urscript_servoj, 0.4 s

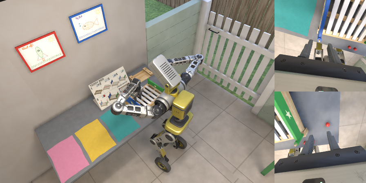R joints 109 89 -103 142 95 -94 61, 262 -301 189, 0 0 -100, -14 -99 0, 40. L joints 119 45 -96 129 115 -88 76, 301 133 272, 0 0 -100, -12 -99 0, 45. Torso joints 401. Base. Camera -465 923 1606, 46 -48 -75, -77 -63 -7
servoj([1.8999, 1.5565, -1.7908, 2.4829, 1.6579, -1.6328, 1.0649]) # right
rq_move(163) # right
servoj([2.0715, 0.7801, -1.6789, 2.2575, 2.0021, -1.5398, 1.3310]) # left
rq_move(152) # left
set_torso([0.401])
set_base([0.000, 0.000, 0.0000])

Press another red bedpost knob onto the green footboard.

servoj([1.8162, 1.7638, -1.9945, 2.5065, 1.4004, -1.5050, 0.9035]) # right
servoj([2.0713, 0.7794, -1.6796, 2.2579, 2.0007, -1.5397, 1.3318]) # left
